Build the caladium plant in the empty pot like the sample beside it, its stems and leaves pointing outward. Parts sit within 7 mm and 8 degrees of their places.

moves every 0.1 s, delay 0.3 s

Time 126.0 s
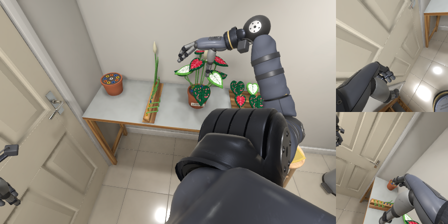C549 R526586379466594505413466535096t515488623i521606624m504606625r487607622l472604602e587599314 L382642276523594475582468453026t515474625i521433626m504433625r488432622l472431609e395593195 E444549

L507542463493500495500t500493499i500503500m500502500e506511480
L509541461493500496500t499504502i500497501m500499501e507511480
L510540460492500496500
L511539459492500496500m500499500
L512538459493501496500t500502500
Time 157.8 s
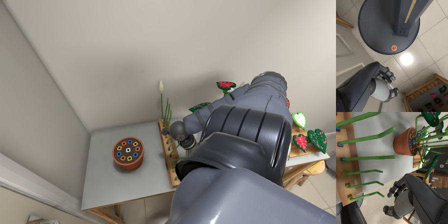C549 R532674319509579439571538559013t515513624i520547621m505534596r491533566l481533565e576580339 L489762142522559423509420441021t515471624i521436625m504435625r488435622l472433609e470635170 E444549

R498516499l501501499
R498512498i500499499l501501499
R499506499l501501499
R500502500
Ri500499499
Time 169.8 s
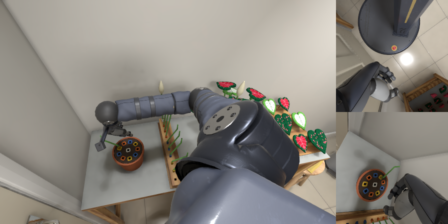C549 R456649343547586519414540532010t515513624i519541615m505534596r491533567l480534563e532599345 L489762142522559423509420441021t515471624i521436625m504435625r488435622l472433609e470635170 E444549

R540507492498529501500
R539507492499529501500
R539507492500529500500
R538507492501529499500
R536507492501529498500
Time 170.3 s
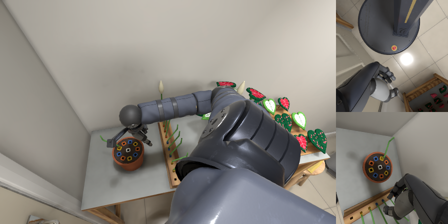C549 R477652338547588492438540567010t515513624i519541615m505534596r491533567l480534563e550596344 L489762142522559423509420441021t515471624i521436625m504435625r488435622l472433609e470635170 E444549

R535506493501529497500
R535506493501529496500
R534506493501528496500
R532506494500528495500e513484500
R531505495499528494500 Le500500500
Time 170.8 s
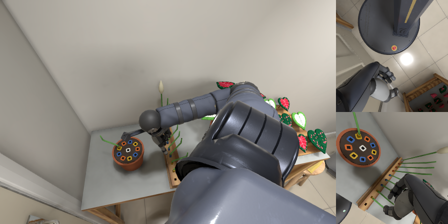C549 R499657333536588467487539591010t515513624i519541615m505534596r491533567l480534563e563590342 L489762142522559423509420441021t515471624i521436625m504435625r488435622l472433609e470635170 E444549

R530505497499528494500
R529505497498528494500
R528505498497528494500
R526505499497528494500
R523505500496528495500
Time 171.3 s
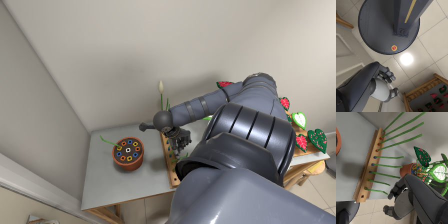C549 R516660329521585452539538584010t515513624i519541615m505534596r491533567l480534563e571581341 L489762142522559423509420441021t515471624i521436625m504435625r488435622l472433609e470635170 E444549

R519507501496526496500
R513512501498520497500
R506516500499513499500
R502517500499506500500
R501516500
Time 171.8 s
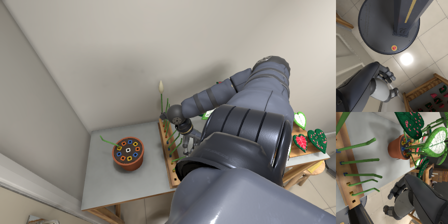C549 R529663328501580440579536550010t515513624i519541615m505534596r491533567l480534563e574569343 L489762142522559423509420441021t515471624i521436625m504435625r488435622l472433609e470635170 E444549

R500510500
hold
hold
hold
R501507499500500501500t500502500
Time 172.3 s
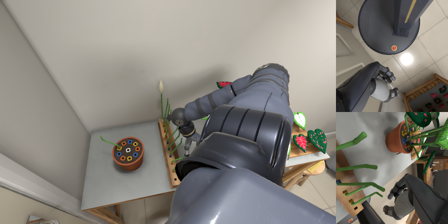C549 R530670328494579439585536539010t515513624i519541615m505534596r491533567l480534563e575574341 L489762142522559423509420441021t515471624i521436625m504435625r488435622l472433609e470635170 E444549

R501514498499501502500
R501518498499501502500
R501519499500500502500
R500519500
R499518499
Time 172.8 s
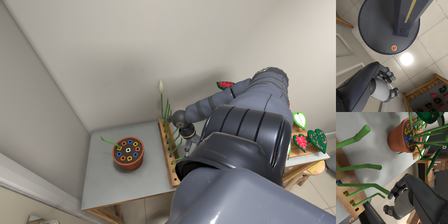C549 R530675328492579439584538538008t515515624i519541615m505534596r491533567l480534563e576576340 L489762142522559423509420441021t515471624i521436625m504435625r488435622l472433609e470635170 E444549

R498515499
R498512499
hold
R500502499
R500500500
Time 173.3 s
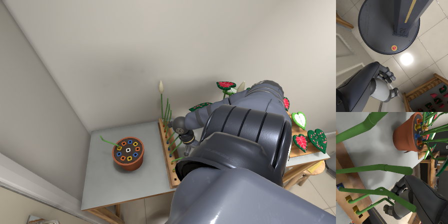C549 R530684327491579439584539539008t515515624i519541615m505534596r491533567l480534563e575585337 L489762142522559423509420441021t515471624i521436625m504435625r488435622l472433609e470635170 E444549

hold
Rt498503500
Rt496502501
Rt498508499
R500500500t499508499
Rt501509499
Rt501506499
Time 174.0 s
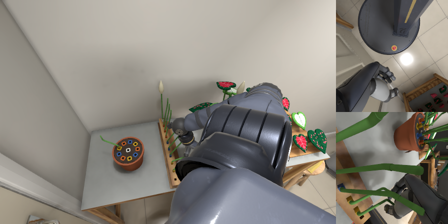C549 R530685327491579439584539539006t513517624i519541615m505534596r491533567l480534563e575587336 L489762142522559423509420441021t515471624i521436625m504435625r488435622l472433609e470635170 E444549

Rt501506499
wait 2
Ri500499500
Rm500499500
Ri500498500
hold
R500499500
R498496501
R497491501
R497484501
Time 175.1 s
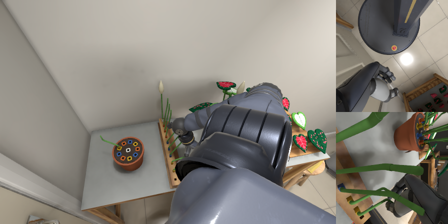C549 R530685327491579439584539539000t513524623i519541616m505534596r491533567l480534563e575587336 L489762142522559423509420441021t515471624i521436625m504435625r488435622l472433609e470635170 E444549

R499478500i500501500
R500472500i500502500
R500468500500499500500
R499469500500493500500
R497472499500486500500t500504499i500499499
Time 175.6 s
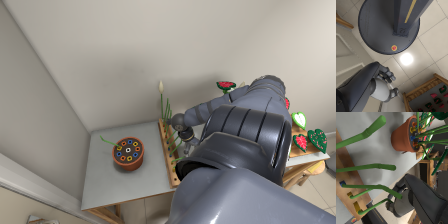C549 R529677327491579439584539539000t513524623i519541616m505534596r491533567l480534563e575582338 L489762142522559423509420441021t515471624i521436625m504435625r488435622l472433609e470635170 E444549

R494481499500479501500t499504499i500498499
R491489498500473501500
R489496497500471501500
R488499498501471502500
R487500498501471502500
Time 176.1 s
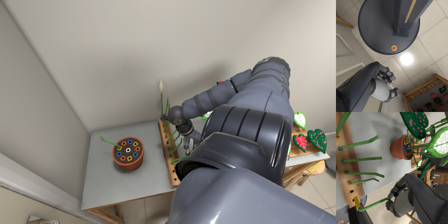C549 R528663327506579439571539558000t513525623i519543616m505534596r491533567l480534563e574570343 L489762142522559423509420441021t515471624i521436625m504435625r488435622l472433609e470635170 E444549

R486501498501470502500
R485503498501470502500
R485503498500471503500
R485503499500471503500
R484503499500471502500
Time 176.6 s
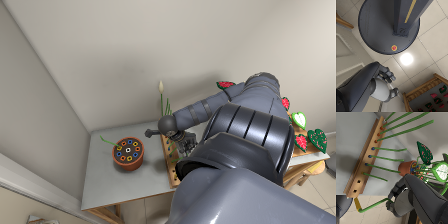C549 R522663327535581453527540588000t513525623i519542616m505534596r491533567l480534563e572581341 L489762142522559423509420441021t515471624i521436625m504435625r488435622l472433609e470635170 E444549

R483503499499471502500
R483503499499471502500
R483502500499470502500
R483502500499470502500
R483501500499471502500
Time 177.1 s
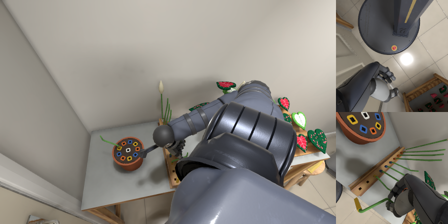C549 R515664327551582474481540589000t513525623i519542616m505534596r491533567l480534563e568588340 L489762142522559423509420441021t515471624i521436625m504435625r488435622l472433609e470635170 E444549

R483501499499471501500
R482500499499471501500
R482499499499471501500
R483498499499470501500
R483498499499470500500
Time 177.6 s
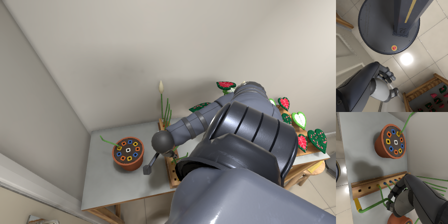C549 R504665328555583506432541561000t513525623i519542616m505534596r491533567l480534563e566589340 L489762142522559423509420441021t515471624i521436625m504435625r488435622l472433609e470635170 E444549

R484497499500471500500
R484496499500471501500
R484496498500471501500
R484495497500470500500
R484494497500470500500
